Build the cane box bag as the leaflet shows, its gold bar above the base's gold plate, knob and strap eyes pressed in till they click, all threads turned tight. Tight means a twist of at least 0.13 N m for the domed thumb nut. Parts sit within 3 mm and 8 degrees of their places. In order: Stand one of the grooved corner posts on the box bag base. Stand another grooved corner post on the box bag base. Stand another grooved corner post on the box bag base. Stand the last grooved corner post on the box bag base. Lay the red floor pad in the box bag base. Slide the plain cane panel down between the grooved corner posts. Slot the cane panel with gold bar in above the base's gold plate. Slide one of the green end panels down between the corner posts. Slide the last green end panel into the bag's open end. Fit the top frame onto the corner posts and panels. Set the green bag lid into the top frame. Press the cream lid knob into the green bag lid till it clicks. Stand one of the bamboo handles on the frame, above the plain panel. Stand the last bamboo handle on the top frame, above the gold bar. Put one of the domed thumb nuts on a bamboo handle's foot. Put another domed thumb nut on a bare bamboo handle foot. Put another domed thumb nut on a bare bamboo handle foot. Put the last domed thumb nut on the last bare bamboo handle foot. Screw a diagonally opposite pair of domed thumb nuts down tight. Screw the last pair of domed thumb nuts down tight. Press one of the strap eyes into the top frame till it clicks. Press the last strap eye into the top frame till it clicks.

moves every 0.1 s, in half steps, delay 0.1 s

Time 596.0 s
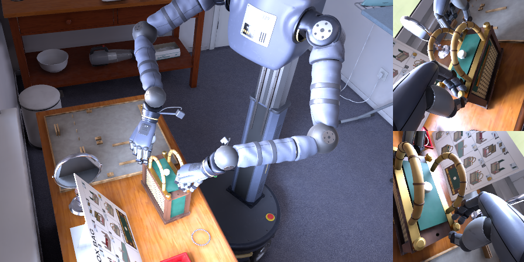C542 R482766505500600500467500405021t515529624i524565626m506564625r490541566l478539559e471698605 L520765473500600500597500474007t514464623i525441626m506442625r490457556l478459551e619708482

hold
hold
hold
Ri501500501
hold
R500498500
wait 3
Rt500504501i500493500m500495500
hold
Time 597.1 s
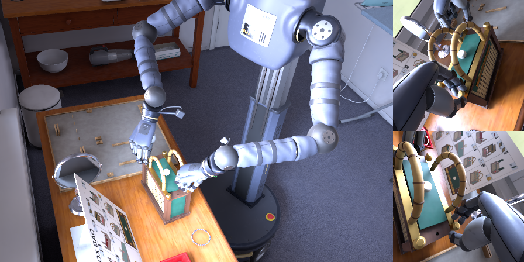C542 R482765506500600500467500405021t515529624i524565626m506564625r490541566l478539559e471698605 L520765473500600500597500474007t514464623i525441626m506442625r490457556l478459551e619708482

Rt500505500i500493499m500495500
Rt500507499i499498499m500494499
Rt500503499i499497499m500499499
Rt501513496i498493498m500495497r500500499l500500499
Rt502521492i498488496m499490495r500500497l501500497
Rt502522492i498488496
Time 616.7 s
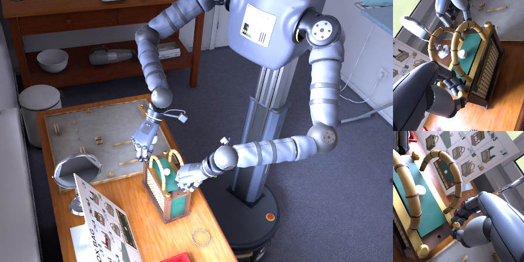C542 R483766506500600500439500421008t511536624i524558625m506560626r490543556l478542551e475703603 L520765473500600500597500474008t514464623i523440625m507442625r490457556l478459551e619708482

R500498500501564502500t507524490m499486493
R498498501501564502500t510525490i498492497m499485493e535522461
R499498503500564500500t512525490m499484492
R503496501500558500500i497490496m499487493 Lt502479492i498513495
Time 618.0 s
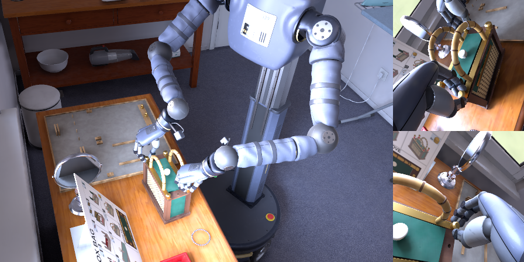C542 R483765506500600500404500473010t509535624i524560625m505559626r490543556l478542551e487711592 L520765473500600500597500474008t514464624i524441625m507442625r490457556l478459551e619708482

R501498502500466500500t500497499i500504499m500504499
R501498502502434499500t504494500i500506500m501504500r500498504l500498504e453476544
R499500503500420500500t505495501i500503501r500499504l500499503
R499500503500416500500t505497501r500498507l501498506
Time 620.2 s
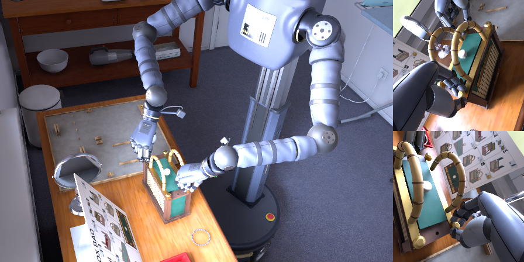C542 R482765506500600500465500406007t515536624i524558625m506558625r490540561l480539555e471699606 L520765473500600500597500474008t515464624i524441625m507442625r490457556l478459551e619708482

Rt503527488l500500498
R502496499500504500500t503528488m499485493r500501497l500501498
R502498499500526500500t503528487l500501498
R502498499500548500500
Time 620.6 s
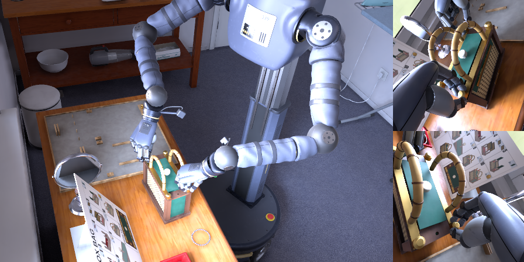C542 R482765506500600500462500408007t515536624i525557625m506558625r490541558l479540553e472700605 L520765473500600500597500474008t515464624i524441625m507442625r490457556l478459551e619708482

R503498501500560500500
R503498501500564500500t507528488m500484492r499501499l500501499e532528469
R500498500501564502500
R498498501501564502500
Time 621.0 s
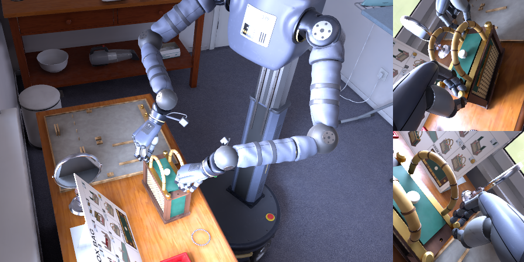C542 R483765506500600500426500433006t510536624i525555624m506560626r490542556l478541551e479707600 L520765473500600500597500474008t515464624i524441625m507442625r490457556l478459551e619708482

R499498503500564500500t512528488i496490496m499482491r500502499l500501500
R499498503500558500500t514528487
R501498502501536502500
Rt517529487i497489495
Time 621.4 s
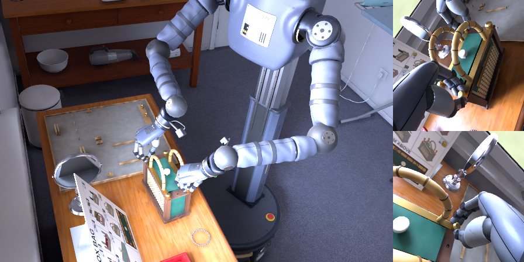C542 R482765506500600500404500470006t507537623i524556625m508559626r490543556l478542551e487711592 L520765473500600500597500474008t515464624i524441625m507442625r490457556l478459551e619708482

R502498499502502499500
Rt518528487i497487495m496483491
hold
Rt514522492i497490496m499488494 Lt502483494i498509497m499509496
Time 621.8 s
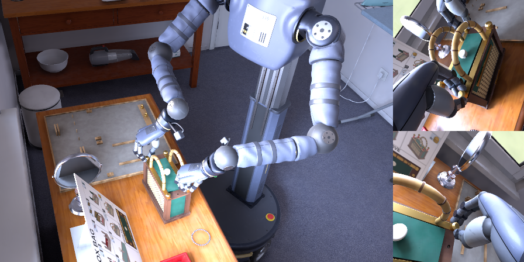C542 R482765506500600500404500473004t509537623i525557625m504556624r490543556l478542551e487711592 L520765473500600500597500474008t515464624i524441625m507442625r490457556l478459551e619708482

R500498500t503506499i498494498m504501501 Lt501494498i499503499m500503499
Rt494496500i498496498m503513506 Lt500501500i500499500m500499500
Rt493494500i498496498m502514505 Lt500502500i500498500m500498500
R500500500500494500500t494493500i498497498m503515505e491494504 L500498500500494500500t500503500i500497500m500497500
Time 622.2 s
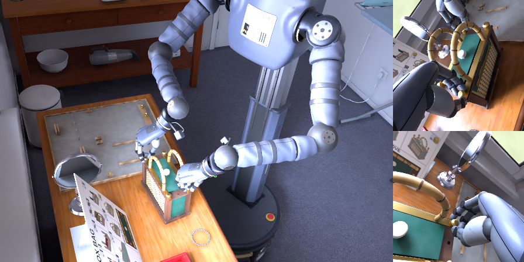C542 R483765506500600500404500473003t511538623i527564627m506548621r490543556l478542551e487711592 L520765474500600500597500474011t515466624i525439626m507441625r490457556l478459551e619708482

R499500498500466500500t498494500i498497498m502516505e473486523 L500500500500462500500t500504500i500497500m500496500e515526524
R497502499500438500500t503494501i497498498m502518505r500498504l501498503 L500502500499428498500t500503500e520546546
R499502503500424500500t505496501i496495498m501519505l500499503 L499500503499410498500
R501502502499418498500t505498501i496493498m501520506r500498506l501498505 L498498501500404500500i500498500
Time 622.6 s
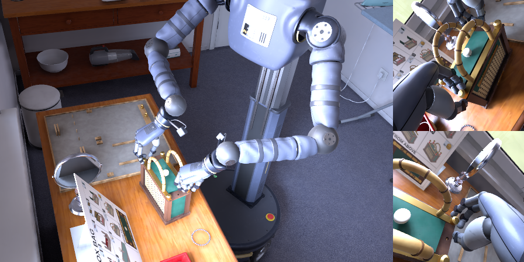C542 R482765506499600500417500444018t510530624i527571626m506555621r490542558l478541553e479707599 L520765473501600500600499510018t515470624i525436625m507437625r490457556l478459551e622715489

R502502499499416498500t504499500i495489497m501521506l500499503e453458542 L498500501498404501500
R503502497499420498500i495487497m501522507r500500504 L499502498498404501500m500499500r500500501
R501502497499448498500i496483496m501522507r500500502l500500502 L498502496500404500500i499500500r500501502l500501502
R504502498499480498500i497481496m501524507r500500502 L499502498499408498500e432530566
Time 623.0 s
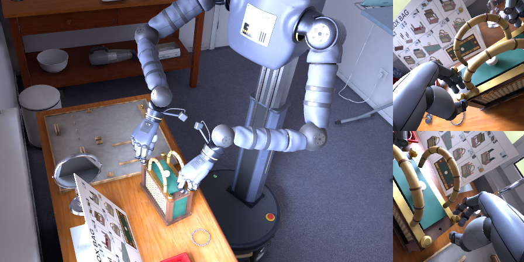C542 R482765507499600500461500408024t514529624i524576627m506558621r490541563l478540556e471699606 L520765474500600501568500573019t515470624i525435625m507436625r490457556l478459551e615725505

Ri498479495m501525507r500500502 L501500502497438499500
Ri498478495m502522506l501500502 L502500499497476499500t500501500r500501502l501501502
Rm500492499r500499501 L502500499r500501504l501501504
Ri500496499m500484497 Lr500501504
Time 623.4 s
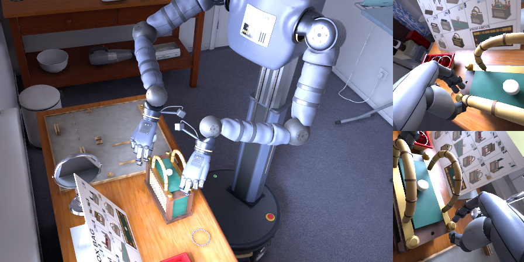C542 R483765506500600500465500406027t515529624i522557623m507583629r490541565l479539559e471699606 L520765473500600500538500593020t515471624i524435625m507436625r490459559l478460554e609727510

Rt501506499i501501501m499490496 Lr500500502
Rt502517495i501499500m499493495r500500497l500500498 Lr500500502
Rt503521493i500496499m499494496
Rt502511497i500498499m500498499r500500497l501500497 L498502501r500500502l500500501
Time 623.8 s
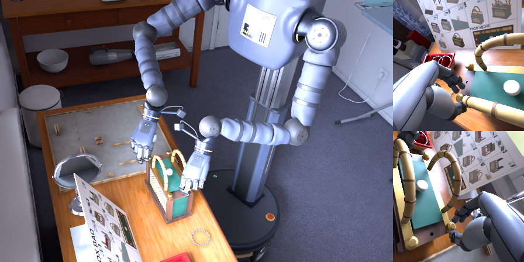C542 R482765507500600500465500406014t514534623i523559624m506567623r490540564l479540558e471699606 L520765474500600500538500592020t515471624i524435625m507436625r490459563l479461557e609727510

Rt503505499i499494498m500499500r500500497 Lm500499500r500500502l500500502
Rt504502500m500500501l501501498 Lt500500501
Rt504502500i499496499m500500501r500500497l500500498 Lr500500502
Rt504501500i500499500m500501501l500500498 Lr500501501l501500501
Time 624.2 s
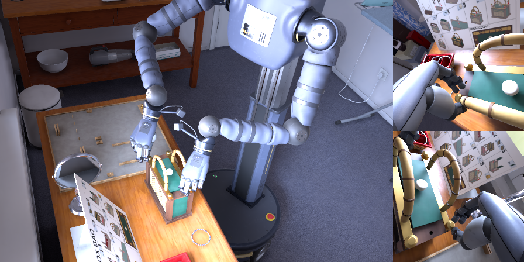C542 R482765507500600500465500406010t513536622i523558624m506565623r490540561l479540555e471699606 L520765474500600500538500592021t515471624i524435625m507435625r490459565l478461559e609727510

Rt504499501i500500501m500503501r500501497l500500498
Rt504498501i500501500r500501499l500501498
Rt503498501i500501500m500503501r499502500l500501500
Rt502498501r499501502l500500501
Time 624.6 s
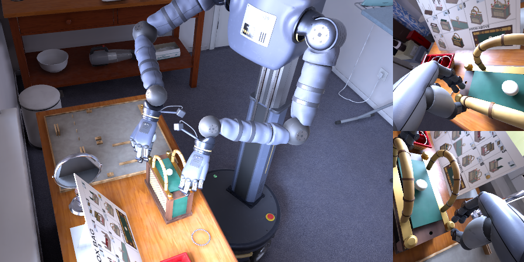C542 R482765507500600500465500406015t514534623i523559624m506567624r490541558l479541553e471699606 L520765474500600500538500592021t515471625i524435625m507435625r490460566l479461560e609727510

R504498498i501502501r500500503l500499502 L502496499
R502490499t501495500i501505501m500496500r501497504l501497504 L502488499e501496491
R502484499r500498504 L500484500
R500488500t501497500r500499503 L500490500
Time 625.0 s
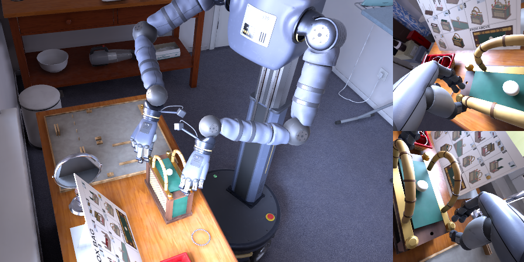C542 R483764506500600500465500406020t515530624i524563625m506567625r490539562l479538556e471698606 L520764473500600500538500592021t515471625i524435625m507435625r490460566l479461560e609727509

Rt500499500l500500501
Rt500501500r500501501l500501501
R500498500r500501501 L500498500
R500494500r500501501l500501501 L500492500
R500488500r500500501 L500486500
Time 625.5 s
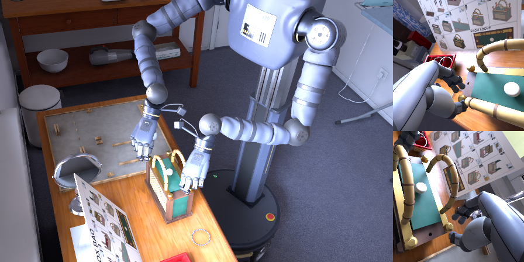C542 R483763506500600500465500406021t515529624i524564625m506565625r490540565l479539558e470698606 L520763474500600500538500592021t515471625i524435625m507435625r490460566l479461560e609727509

R500486500l500500501 L500484500
R500486500 L500486500
hold
hold
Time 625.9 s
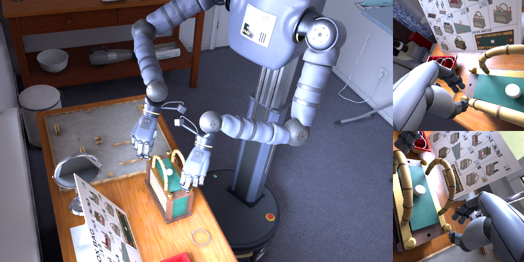C542 R483760506500600500465500406021t515529624i524565625m506565625r490540566l479539559e470697606 L520760474500600500538500592021t515471625i524435625m507435625r490460566l479461560e608727509

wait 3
L502500499
hold
hold
R503498501 L502498499
R510498502500502500500 L509498501500502500500
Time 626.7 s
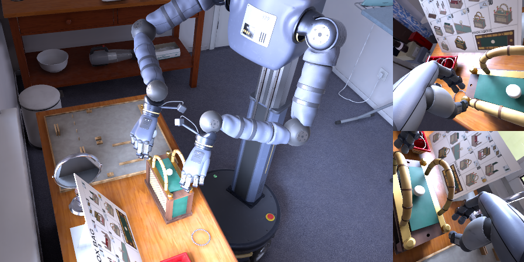C542 R483760506500600500465500406021t515529624i524565625m506565625r490540566l479539560e470697606 L520760473500600500538500592021t515471625i524435625m507435625r490460566l479461560e609727509

R517498504500504500500 L514498503500504500500
L512500502
R504500500
L500500500
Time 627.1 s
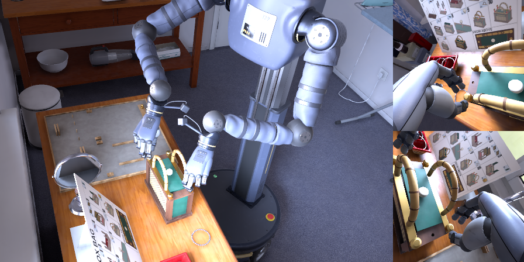C542 R485759507500600500463500407021t515529624i524565625m506565625r490540566l479539560e470698606 L522759474500600500540500592021t515471625i524435625m507435625r490460566l479461560e611727508

hold
hold
hold
R501504502 L501504502
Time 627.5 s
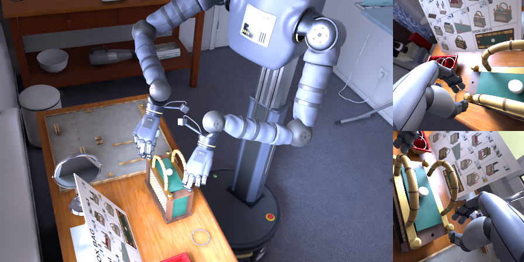C542 R485760507500600500463500407021t515529624i524565625m506565625r490540566l479539560e470698606 L522759474500600500540500592021t515471625i524435625m507435625r490460566l479461560e611727508

R501508502 L500510500
R500514500 L500514500
R500518500 L500516500
R500518500 L500518500
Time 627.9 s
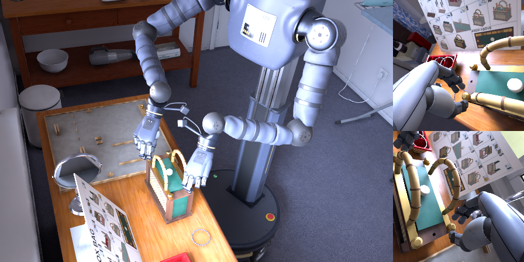C542 R485762507500600500464500407021t515529624i524565625m506565625r490540566l479539560e471699606 L522762474500600500540500592021t515471625i524435625m507435625r490460566l479461560e611727509

R500516500500502500500 L500516500
R500512500 L501512502
R500508500 L503508501
R500504500 L500504500
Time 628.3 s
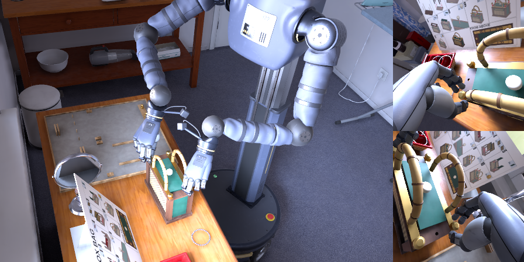C542 R485765507500600500463500407021t515529624i524565625m506565625r490540566l479539560e472700606 L522765474500600500540500592021t515471625i524435625m507435625r490460566l479461560e612727510

hold
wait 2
Rt500504500i500495500m500496500 Lt500494500i500505500m500505500
hold
Ri500495500m500496500 Lt500494500i500505500m500505500
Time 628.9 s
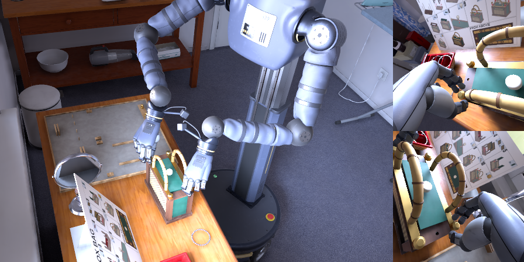C542 R485765507500600500463500407016t515531624i524562625m506562625r490540566l479539560e472700606 L522765474500600500540500592015t515468625i524438625m507438625r490460566l479461560e611727510

Rt500503500i500495500m500496500 Lt500498500i500505500m500505500
Rt500503501i499500500m500496501 Lt501494498i499502499m500502499
Rt500499500i500498499m501500500 Lt502484495i498506498m499506497r500499498l500500498
R501500502t501508497i499494498m500497498r500501499l500501499 Lt503475490i498510496m499509495r500500497
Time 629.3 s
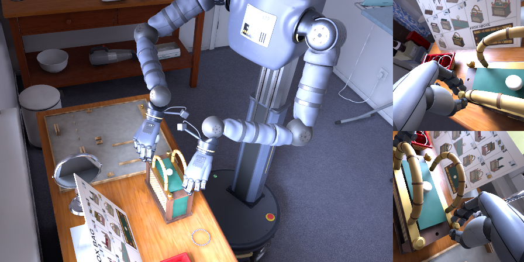C542 R485765507500600500463500407012t515533625i524560626m506560626r490540566l479539560e472700606 L522765474500600500540500592010t515466625i524441625m506441625r490460565l479461559e611727510

Rt502516494i498490497m500493496r500500497l501500497 Lt503474489i498512496m499511495r500500497l501500497
Rt501514495i498491497l501501497 Lt503474489i498513495r500500497
Rt501515495i498491497m500492497r500500497 Lm500511495r500500497l501500498
Rr500500497l501500498 Lr500500497l500500498
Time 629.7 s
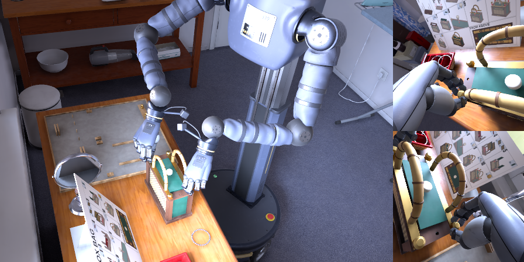C542 R485765507500600500463500407009t515535624i524558625m506559625r490540563l479540556e472700606 L522765474500600500540500592007t515464624i524441625m506441625r490460561l479461556e612728510

Ri498491497r500500497l500500498 Lr500500497l500500498
Rm499493496r500500497l500500498
L500498500m499511495r500499498l500499498
Rr500501497l500501498
hold
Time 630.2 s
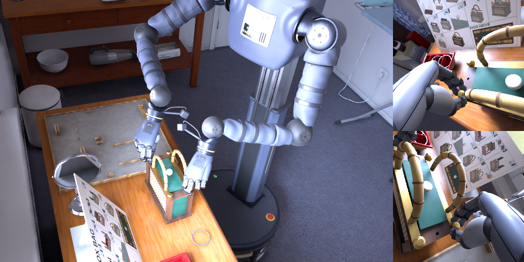C542 R485766507500600500463500407008t515535624i523558625m506559624r491540559l479540553e472700606 L522765474500600500540500592007t515464624i525441625m506441625r490459558l479460553e611727510

Lt502475490r500499498l500499498
Rm500493497r499501499l500501498
hold
Rt501516494i499490497r499501499 Lr499498499
Rt501517493i498490496m500492496r500502499 L500496500500504500500
R500498500500502500500i498490496 L500496500500526500500
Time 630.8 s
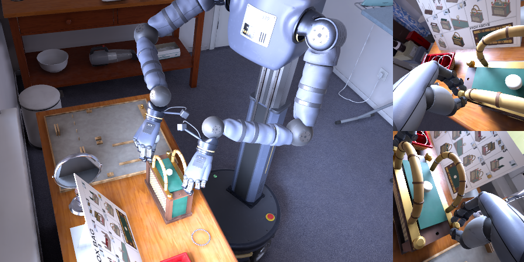C542 R485765507500600500463500407008t515535624i524558626m506559624r490542556l478541551e472700606 L522765474500600500540500592007t515464624i525441625m506441625r490457556l478459551e612727510

R500498500500504500500t501518493 L500498500500550500500
R503498501500506500500 L503498501500562500500
R502498499501508502500 L503496501500564500500e544470446
R502498499500508500500t502519493 L501498502501564502500t497476490i496516494m500509495
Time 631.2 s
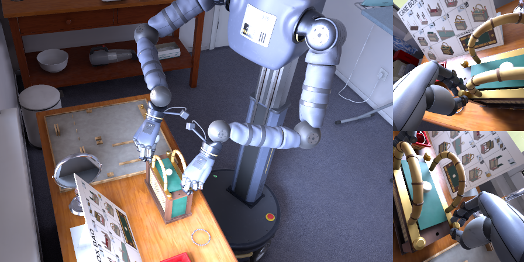C542 R485766507500600500459500409008t515535623i524557625m506559624r490543556l478541551e473701606 L522765473500600500570500571007t519463624i525439626m506443625r490457556l478459551e620723501

R500498500500506500500t503520492i498490496m500491496 L499498503503564501500
R501498502500506500500t503518494i498492497m500492497 L499496503502564499500t494477490m500508496
R502498499500506500500t502515495i498493498m500493497 L499496503500558500500
Rt503518493i498492497m499492496 L499496503501536502500t492476489i498518493m500506497
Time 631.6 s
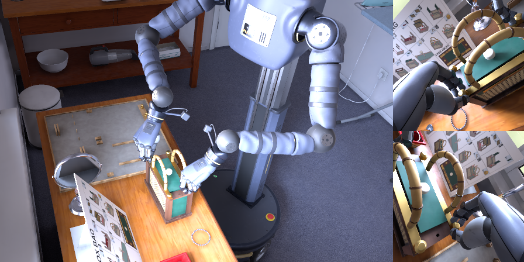C542 R485766507500600500454500411008t514535624i524557625m506559625r490543556l478541551e474702606 L522765473501600500595499532007t520463624i523438626m506445624r490457556l478459551e625715490

Rt504521492i498491496m499491495
R503498501t504523491i498490496m499490495 Lm500503498
Rt505523491
Lt496482493i498514495m500502499
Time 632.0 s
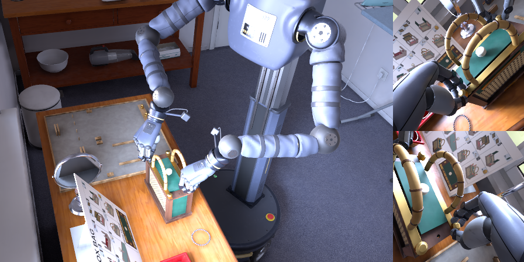C542 R485766507500600500454500411008t514535623i524556625m505559624r490543556l478541551e474702606 L522765473500600500598500522006t516463624i525439626m505445623r490457556l478459551e625714489

Lt499494498i499505499m500501500
L499498503500502500500t501501500i499499500m500499500
Lt501502500i499497500m500498500
L501496502500494500500t500503500i499496500m500497500
L501498502500464500500t500503500i500496500m500497500
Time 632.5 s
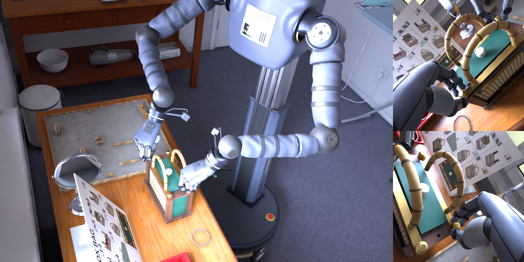C542 R485766507500600500454500411008t514535623i524556625m505559624r490543556l478541551e474702606 L522765473500600500597500523013t518467625i524436626m505443624r490457556l478459551e625714489

Rt505515495i498494498m500493497 L501500502500434500500t499505499i500498499m501494500r500502504l500500503
Rt505516494i498493498 L501500502499418498500t498504500i500500499m501493501r500501504l500501503
Rt505519493i498491497m500491496 L503500501499414498500t498502500i500501500r500502507l501502506
Rt504516494i499492497m500492497 L502500499499414498500m500498501r500500504l500501503
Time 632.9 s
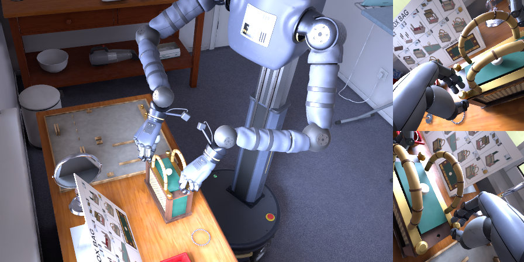C542 R485765507500600500454500411008t514535623i523557625m505559625r490543556l478541551e474702606 L522765474500600501571500570022t516472624i524434625m506435625r490459560l478460555e620724501

Rt505519493i498491496m500491496 L502500499499420498500r500500503l500500503
Rt505517494i498492497m500492496 L502502499497450499500r500500502l500500502
Rt504515495i498493498m500493497 L502502499497482499500r500500502
Rt505517494i499491497m500492496 Lr500500502l501500501
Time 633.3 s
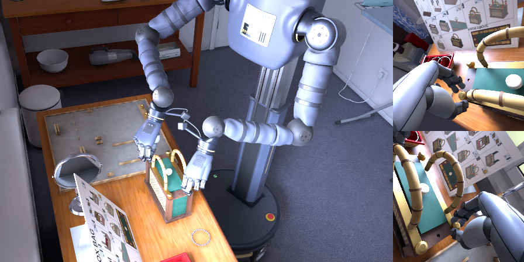C542 R485766507500600500454500411008t514535624i523557625m505559625r490543556l478541551e474702605 L522765474500600500541500591021t515471624i524435626m506435625r490459564l478460558e612727510

Rt505520492i498490496m500491495 Ll501500501
Rt505523491i498489496m500489495 Lr500501501
Lr500501501l500501501
Ri498490496m500490495
Rt505519493i498492497m500491496
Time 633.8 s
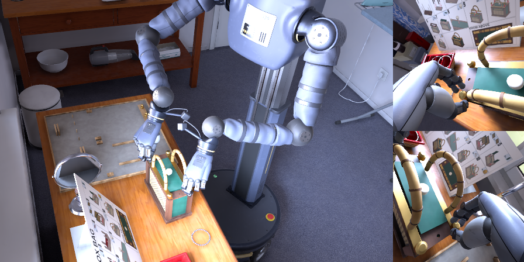C542 R485765507500600500454500411008t514535624i524557625m506559625r490543556l478541551e474702606 L522765474500600500541500591021t515471624i524435626m506435625r490460566l478461560e612727510

Rt505515495i498494498m500493497
Rt505516494i498493497m500492496
Rt505519493i498491497m500491496
Rt505521491i498490496m500490495
Rt505522491i498489496m499489495
L501500502
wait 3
L500500500t500495500i500507500m500505500
hold
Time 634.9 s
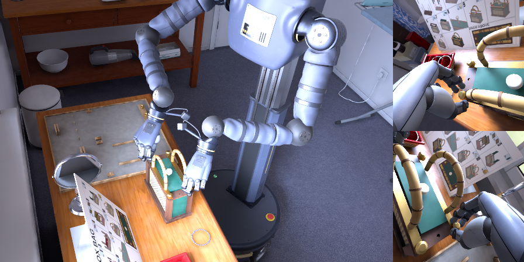C542 R485766507500600500454500411007t514535623i525556625m505558625r490543556l478541551e474702606 L522765474500600500541500591019t515470625i524436626m506436626r490460566l478461560e611727510

L500500500t500495500i500507500m500505500
Lt500495500i499502499m500505500
Lt499500500m500505500
Lt500498499i499505499m500501499
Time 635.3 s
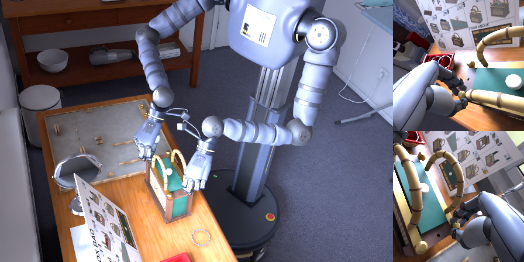C542 R485766507500600500454500411007t514535623i525556625m505558625r490543556l478541551e474702606 L522765474500600500541500591011t515467625i524439626m506442626r490460566l478461560e611727510

Lt501487496i499511498m500505497r500500499l501499499
Lt502477492i498514496m500509495r500500497l501500497
Li497513495l501500497
Lt503477491i497513495m499510495r500500497l501500497
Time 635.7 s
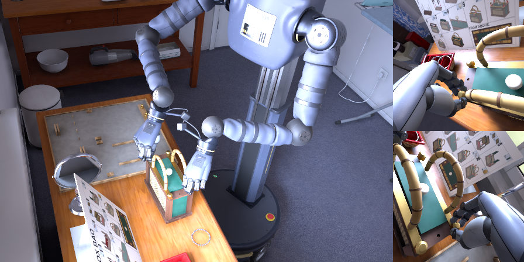C542 R485766507500600500454500411007t514535623i525556625m505558625r490543556l478541551e474702606 L522765474500600500541500591008t514465624i525442626m506442625r490460563l479461557e611727510

Lr500500497l501500497
Lr500500497
Lr500500497l500500498
Rt506522491i497490495 Lt504479492r500499497l500500498
hold
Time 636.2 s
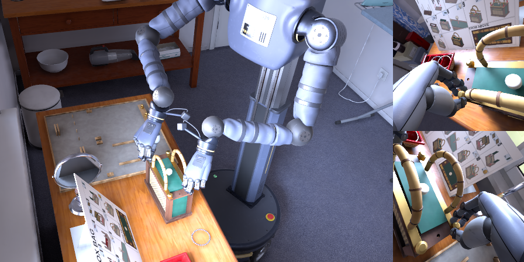C542 R485766507500600500454500411007t514535623i525556625m505558625r490543556l478541551e474702606 L522765474500600500541500591007t514465624i525443626m505443625r490460560l479461554e611727510

L502496499r500499498l500499498
hold
hold
R500498500500502500500 Lr500499499l500499499
hold
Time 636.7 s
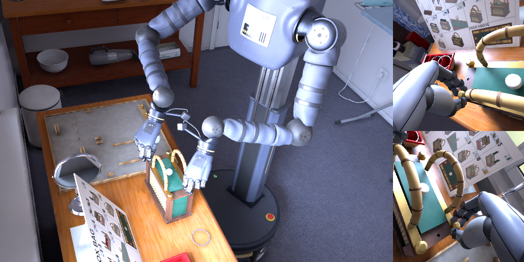C542 R485766507500600500454500411007t515535623i524556625m505558625r490543556l478541551e474702605 L522765474500600500541500591007t514465624i525443626m505443625r490459557l479460551e612727510

L501498502500504500500
L501498502500524500500t504479492i496513495r499499499l500499500e522492475
L501498502500548500500
L500498500500560500500t504477491i496514494
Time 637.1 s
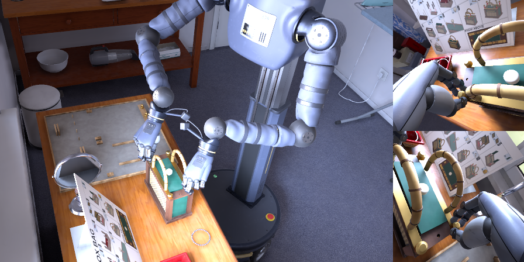C542 R485766507500600500454500411007t515536623i524556625m505558625r490543556l478541551e474702605 L522765474500600499557500582007t516465624i525442626m505443625r490458556l478458551e616726505

L500496500503562501500t503476490i496515494r500499500
L501496502503564501500t501475490
L499498503501564502500t499474489i496518493m500509496
L499496503501562502500t497472488i497520492m500509496
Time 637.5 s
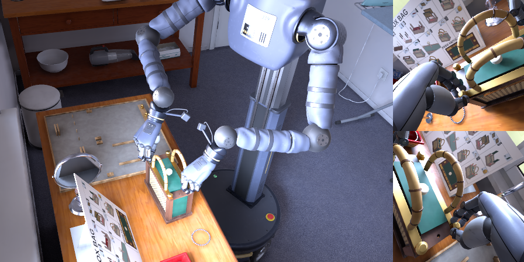C542 R485766507500600500454500411007t515535623i524556624m505558625r490543556l478541551e474702605 L522765473500600500588500547005t522464624i523440627m505447624r490457556l478458551e623719495

L499496503500558500500t495472487i497521491m501507496
L501496502500536500500t493472487
Lt491474488
hold
